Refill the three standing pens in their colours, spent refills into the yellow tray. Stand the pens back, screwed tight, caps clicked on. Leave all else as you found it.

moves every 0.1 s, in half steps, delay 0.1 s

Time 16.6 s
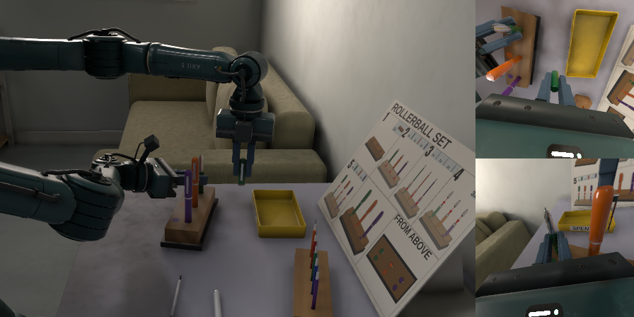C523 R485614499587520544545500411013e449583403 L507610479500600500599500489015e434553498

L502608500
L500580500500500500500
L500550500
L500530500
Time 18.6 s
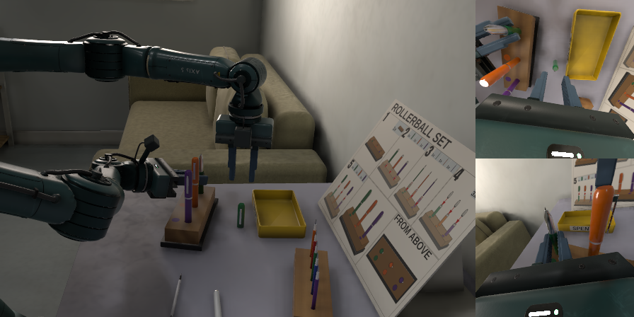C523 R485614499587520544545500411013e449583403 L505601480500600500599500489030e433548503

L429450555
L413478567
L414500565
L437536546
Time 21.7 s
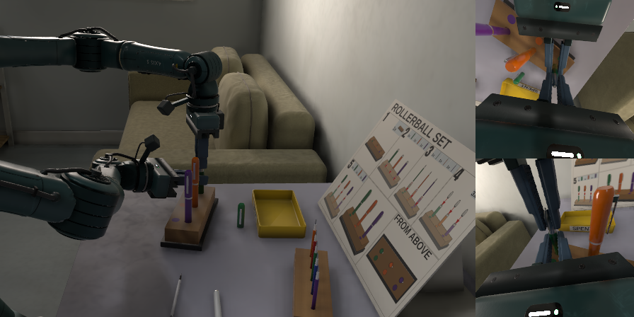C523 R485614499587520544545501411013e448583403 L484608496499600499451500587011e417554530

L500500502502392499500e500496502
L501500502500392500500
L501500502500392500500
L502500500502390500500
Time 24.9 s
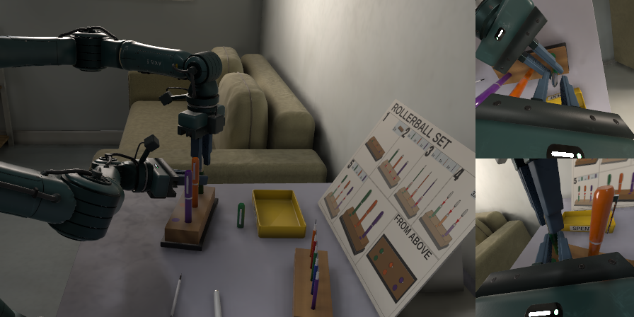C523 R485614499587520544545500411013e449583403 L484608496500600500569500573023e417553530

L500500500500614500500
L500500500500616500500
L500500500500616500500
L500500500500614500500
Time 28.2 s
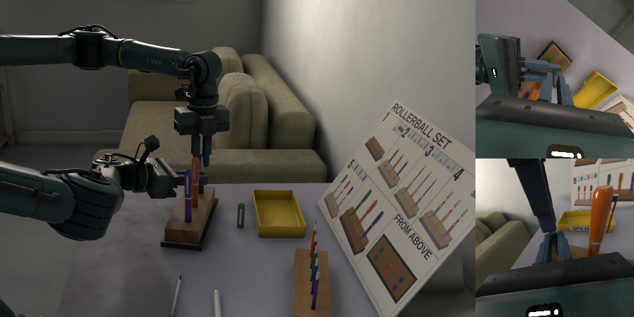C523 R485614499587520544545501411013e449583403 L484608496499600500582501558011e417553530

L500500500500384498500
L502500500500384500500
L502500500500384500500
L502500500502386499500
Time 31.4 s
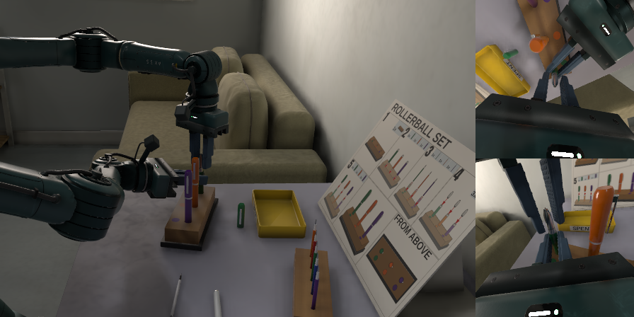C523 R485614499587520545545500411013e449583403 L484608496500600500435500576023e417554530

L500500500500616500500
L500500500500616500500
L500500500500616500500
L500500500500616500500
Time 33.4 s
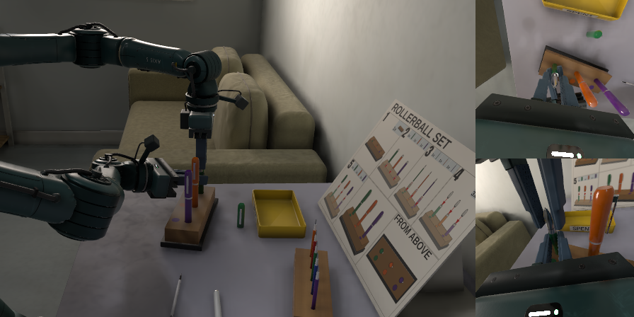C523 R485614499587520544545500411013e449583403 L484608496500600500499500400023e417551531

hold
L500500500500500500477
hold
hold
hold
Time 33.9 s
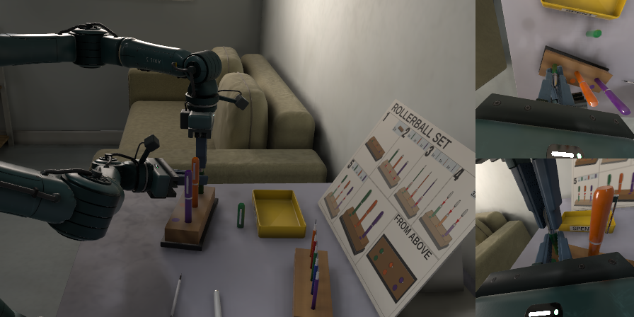C523 R485614499587520544545500411013e449583403 L484608496500600500499500400011e417551531

hold
hold
L500500500500474500500
L500500500500430500500
L500500500500398500500
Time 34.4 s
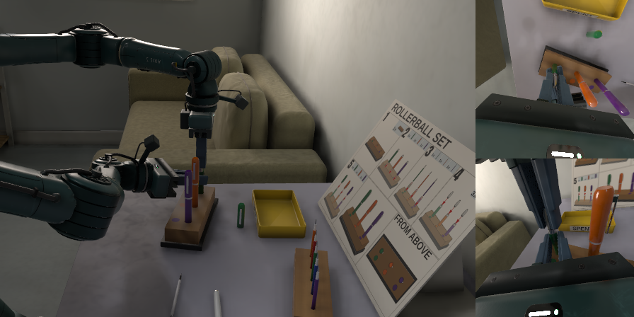C523 R485614499587520544545500411013e449583403 L484608496500600500512500401011e417552531

L500500500500388500500
L500500500500386500500
L500500500500386500500
L500500500500384500500
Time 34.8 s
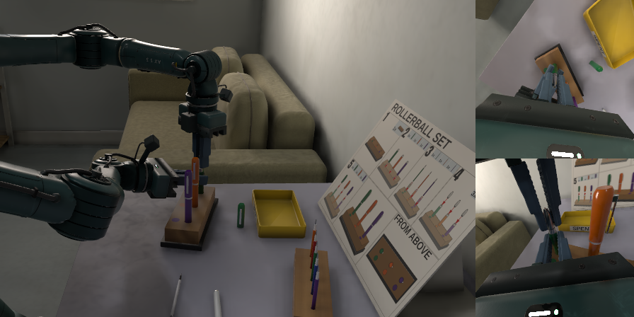C523 R485614499587520544545501411013e449583403 L484608496500600500580500441011e417552531

L500500500502384500500
L500500500502384500500e502492499
L500500500500386500500
L500500500500386500500
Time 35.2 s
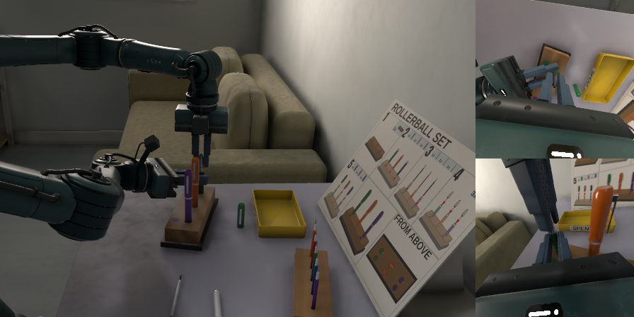C523 R485614499587520544545501411013e449583403 L484608496500600500598500520011e417552531

L500500500500384500500
L502500500502384500500
L502500500502384500500
L502500500502384499500
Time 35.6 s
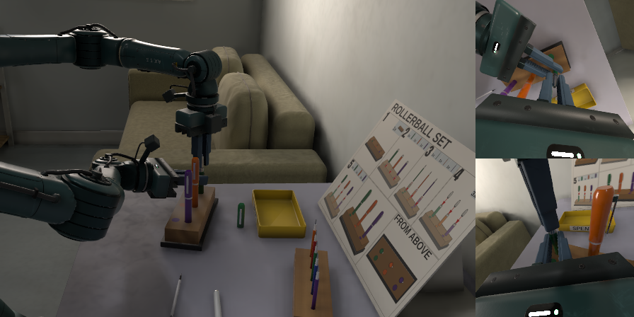C523 R485614499587520544545501411013e449583403 L484608496499600500551501586011e417552530

L500500500502386499500
L502500500500386500500
L502500500500384500500
L502500500502384499500
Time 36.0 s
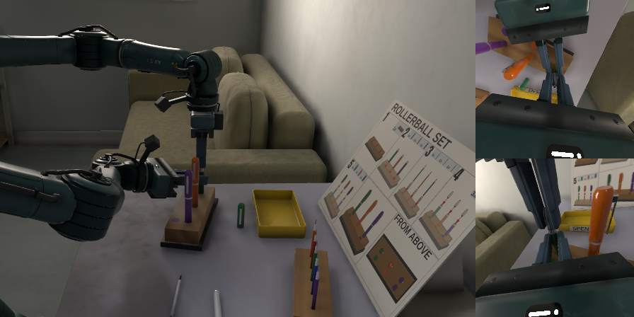C523 R485614499587520544545501411013e449583403 L484608496499600499470501595011e417553530

L502500500502384499500
L501500502502386500500
L501500502502386500500
L500500502502384500500
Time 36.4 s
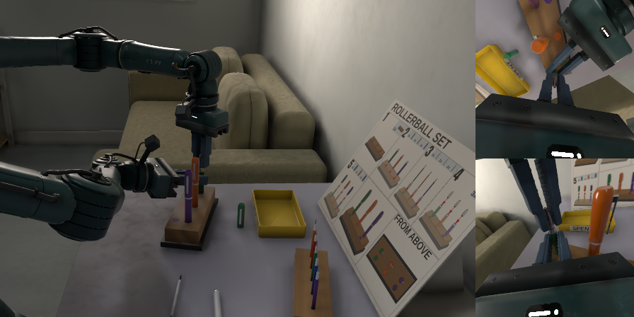C523 R485614499587520544545501411013e449583403 L484607496500600499409500542011e417554530

L500500502502384500500
L500500502502384500500
L501500502502386500500
L501500502502410500500
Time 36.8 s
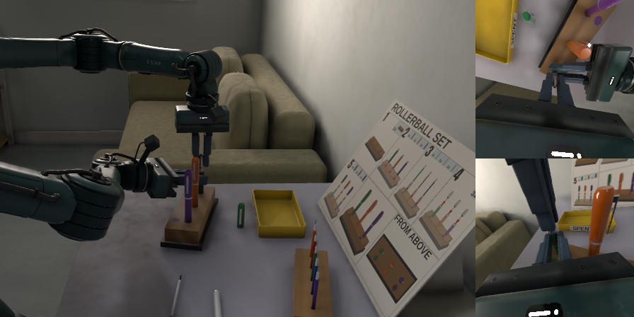C523 R485614499587520545545500411013e449583403 L484607496500600500408500460011e417555530

L500500502500454500500
hold
hold
hold
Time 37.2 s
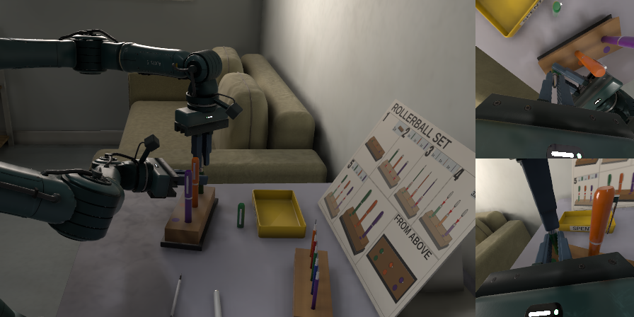C523 R485614499587520545545500411013e449583403 L484607496500600499424499434011e417555530

L502500500502500500512
hold
hold
hold
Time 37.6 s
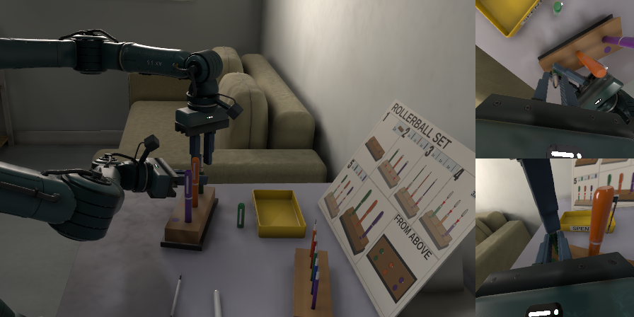C523 R485614499587520545545500411013e449583403 L484607496500600500425500434023e417555530

L498500500500526500500
L498500500500570500500
L500500500498602500500
L500500500498614500500
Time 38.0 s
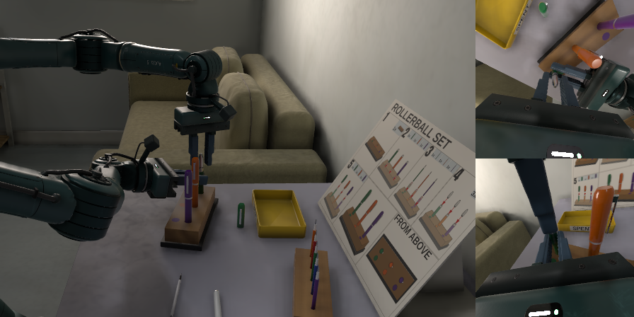C523 R485614499587520545545500411013e449583403 L484607496500600500404500472023e417555530

L500500500500614500500e500492500
L500500500500614500500
L500500498500616500500
L500500500500616500500
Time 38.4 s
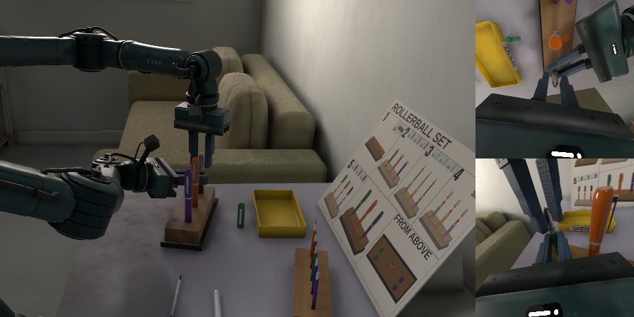C523 R485614499587520544545501411013e448583403 L484608496500600500415500552023e417554530

L500498500498616500500
L500500500498614500500
L500500500500614500500
L500500498500616500500
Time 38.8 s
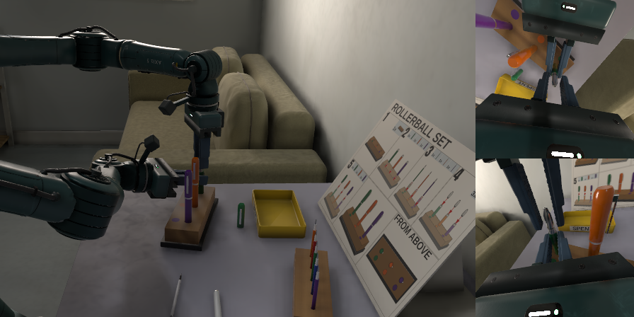C523 R485614499587520544545500411013e448583403 L484607496500600500481500598023e417553530

L500500498500616500500
L500500500500614500500
L500500500498614500500
L500500500498616500500
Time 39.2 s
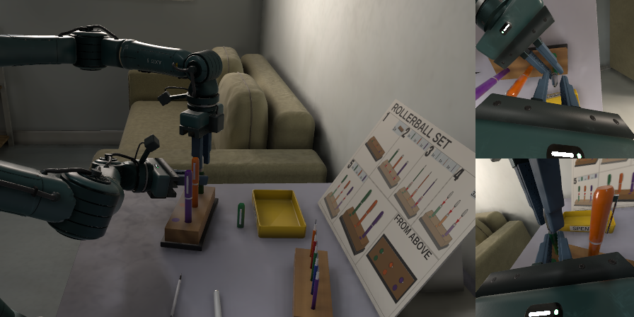C523 R485614499587520544545500411013e448583403 L484607496500600500560500580023e417553530

L500500500500616500500
L500500500500614500500
L500500500500614500500
L500500500500616500500
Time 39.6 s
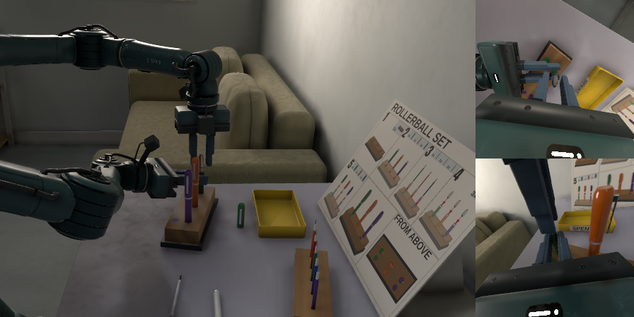C523 R485614499587520544545500411013e448583403 L484608496500600500600500509023e417552530

L500500500500616500500
L500500500500616500500
L500498500500614500500
L500498500500614500500
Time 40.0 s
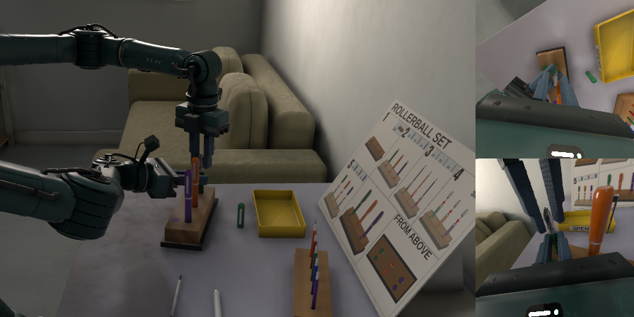C523 R485614499587520544545500411013e448583403 L484607496500600500573500432023e417552531

L500500500500616500500
L500500500500616500500
L500500500500590502500
L500500500500546502500
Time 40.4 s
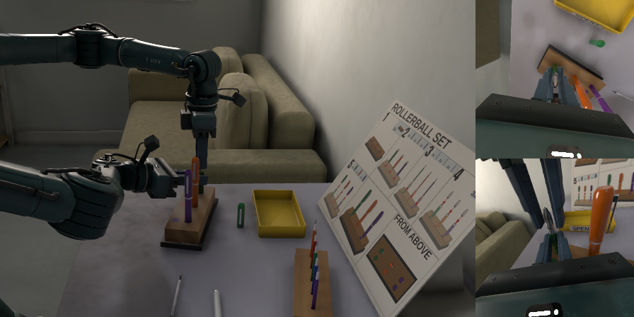C523 R485614499587520544545500411013e448583403 L484607496500600500504500400023e417552531

hold
hold
hold
L500500500500498500477
hold
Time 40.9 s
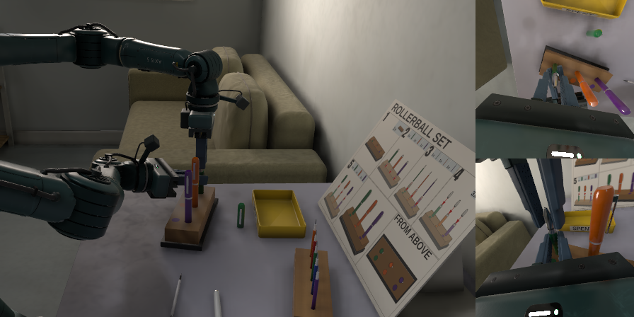C523 R485614499587520544545500411013e448583403 L484607496500600500498500400022e417552530

hold
L500500500
hold
hold
L500500500500478500500
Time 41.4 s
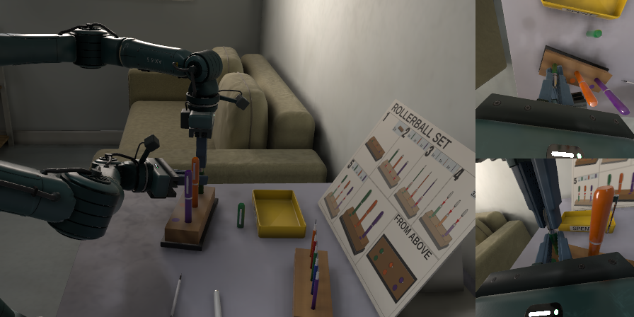C523 R485614499587520544545500411013e448583403 L484607496500600500499500400011e417552530

L500500500500438500500
L500500500500406500500
L500500500500396498500
L500500500502394499500e500492502
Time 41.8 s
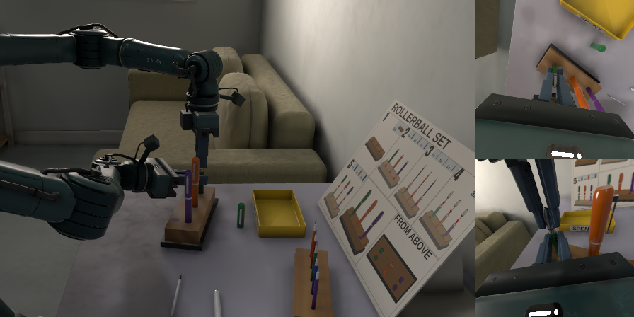C523 R485614499587520544545501411013e448583403 L484607496500600500546500411011e417552531

Re503496503 L500500500500394500500
L500498500500394500500
L500498500500394500500
L500500500500394500500
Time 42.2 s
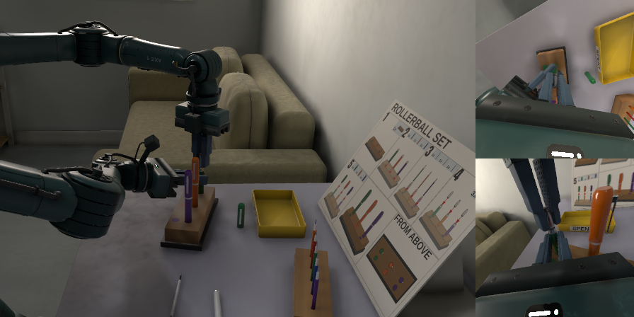C523 R485614499587520544545501411013e449582403 L484607496500600500595500468011e417551531

L500500500500394500500
L500500500502394500500
L500500500502394500500
L500500500502394500500
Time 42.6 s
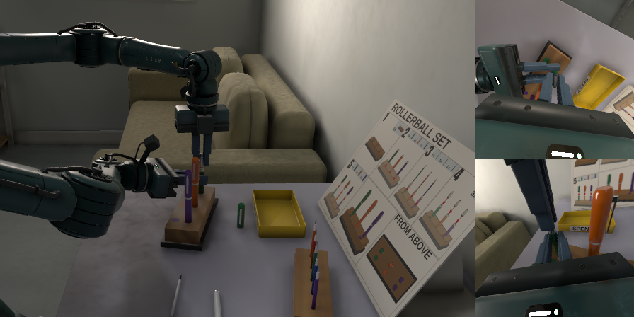C523 R485614499587520544545501411013e449582403 L484607496500600500590500543011e417551531

L502500500500394500500
L502500500500396500500
L502498500502394499500
L502498500502394499500
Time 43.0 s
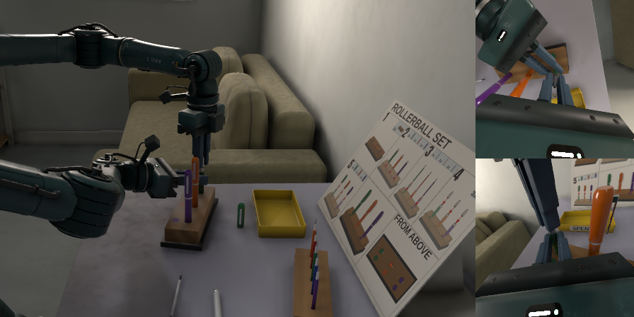C523 R485614499587520544545501411013e449582403 L484607496499600499535501594011e417552531

L502498500500394500500
L502500500500394500500
L502500500502394499500
L502498500502394499500
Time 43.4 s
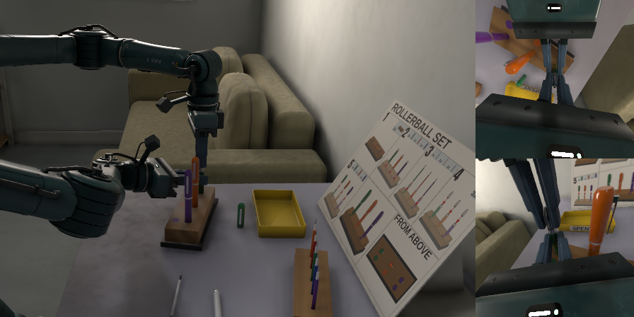C523 R485614499587520544545500411013e449582403 L484607496500600499460500592011e417553530

L501498502502394500500
L501498502500394500500
L502500500502394500500
L500500502502392500500
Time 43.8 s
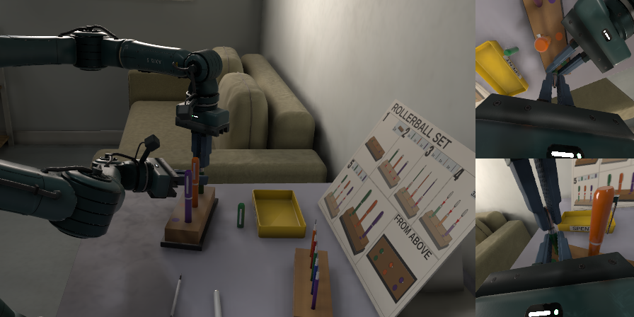C523 R485614499587520544545500411013e449582403 L484607496500600499407500538011e417553530

L500498502502390500500
L500496502500388498500
L500496500500388498500
L500496500500412500500
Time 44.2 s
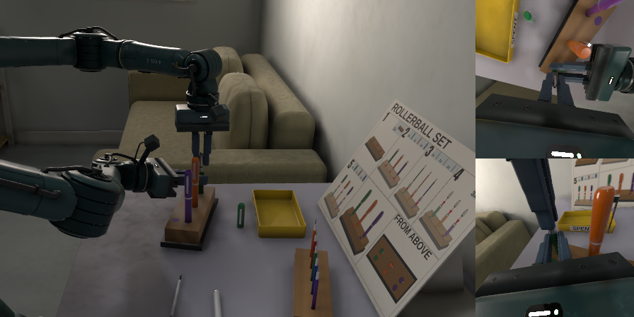C523 R485614499587520544545500411013e449582403 L484607496500600500408500460011e417554531

L500498500500456502500
L500500500500488500500
L500500500500498500500
hold
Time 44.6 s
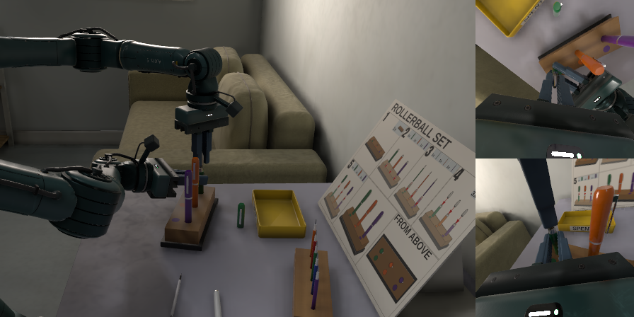C523 R485614499587520544545500411013e449582403 L484606496500600500424500435011e417554530

hold
L500484498
L500464498
L500440500500494500500
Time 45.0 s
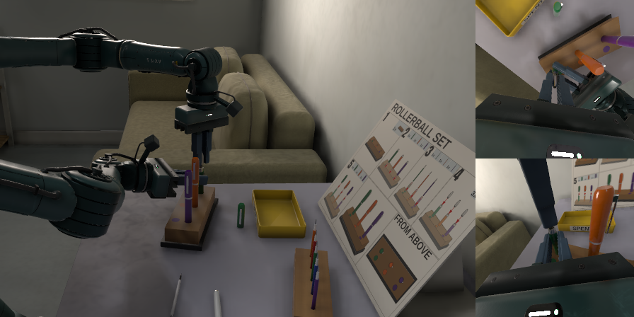C523 R485614499587520544545500411013e449582403 L484604496500600500425500434011e417553530

L501428504500488500500
L510430533500484500500
L519446564500482500500
L527464591500480500500
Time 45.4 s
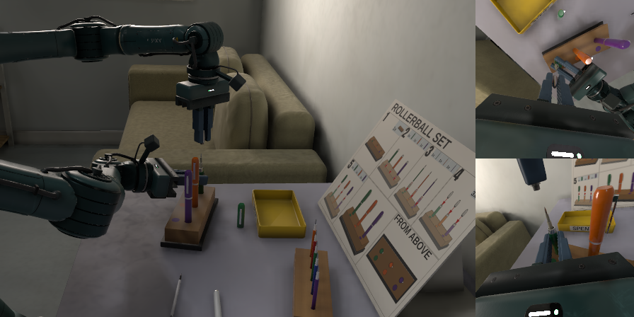C523 R485614499587520545545501411013e449582403 L486590501500600500431500428011e417546531

R500500500498500500510 L533474603500480500500
R500498500500500500507 L533480607500482500500
R500494500 L532482603502482500500
R500476500 L525486582502486500500
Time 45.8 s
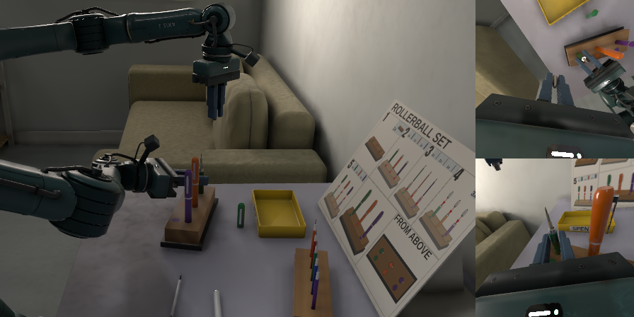C523 R485614499587520544545500411020e449582403 L492585522500600499442499419011e419542528

R500462500 L519490558502490499500
R500456500 L511496531
R500462500 L503498511500498500500
R500476500
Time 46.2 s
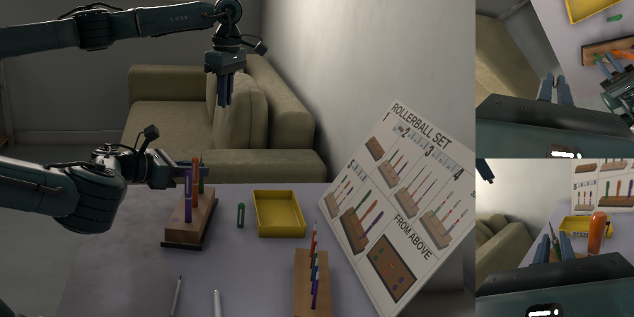C523 R485607499587520545545500411020e451579402 L495583533500600500447500415011e422540524

hold
hold
R500500500500502500487
hold
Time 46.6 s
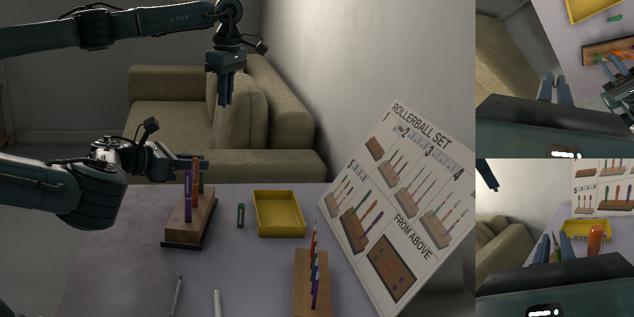C523 R485605499587520544545500411020e452578402 L495583533500600500447500415011e422540524

hold
hold
hold
hold
R500478500
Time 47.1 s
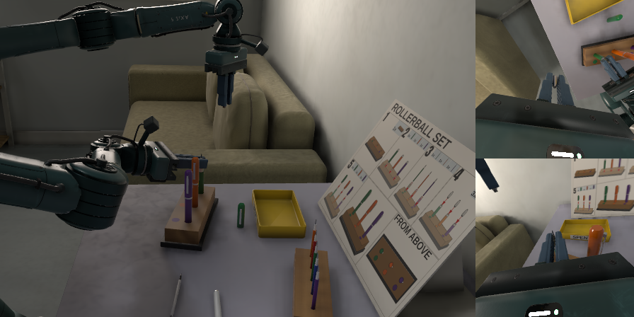C523 R485605499588520544545500411006e452578402 L495583533500600500447500415011e422540524

R500450500
R502422500
R502410500
R502404500
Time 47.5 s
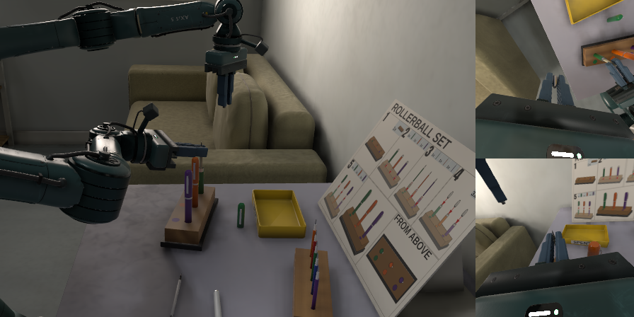C523 R485593499588520544545500411006e455572401 L495583533500600500447500415011e422540524

R502408500
R502428500
R500452500
R500476500
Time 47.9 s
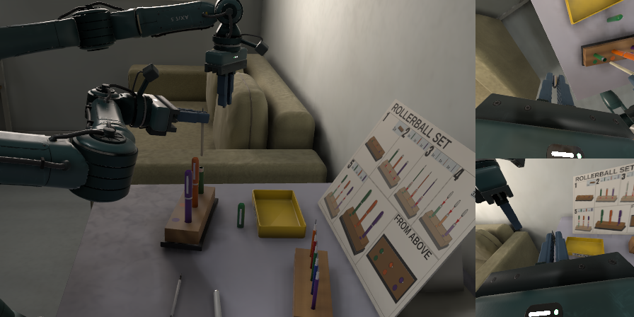C523 R485576499587520544545500411006e457565401 L495583533500600500447500415011e422540524

hold
hold
hold
B500501503
B500503511
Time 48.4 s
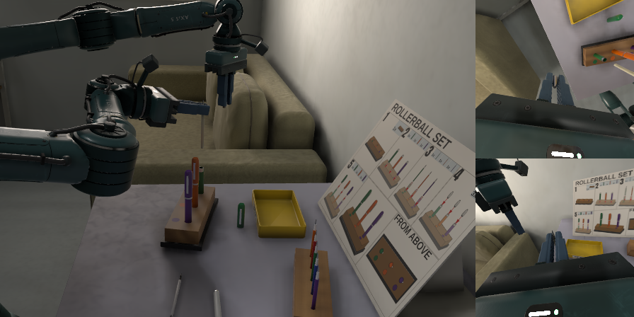C523 R485574499588520544545500411006e457565402 L495583533500600500447500415011e421540524

R500500502 B500506524
B499509537
B499512548
B499515558
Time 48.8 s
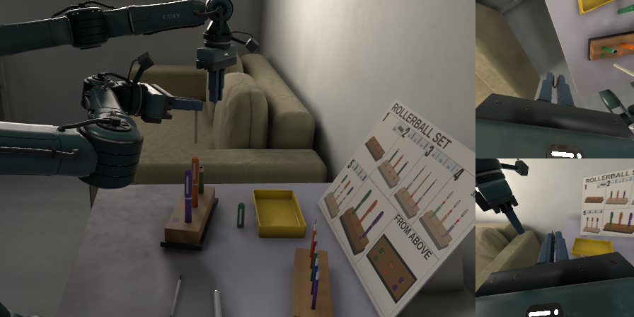C523 R477574511584520551552500415006e457565415 L485583546500600500454500411011e410540533

B499517566
B499518573
L500500500 B498519577
B498519579
